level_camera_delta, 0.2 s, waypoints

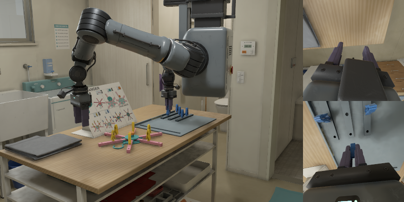R 111 446 1974, 0 100 0, 81 0 -59, 14. L -302 336 1242, 1 100 0, 62 0 -78, 59. Base. Camera 542, 0 20 98, 100 1 0

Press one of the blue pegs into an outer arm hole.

R463479409500489500486 L500500500 B500500500
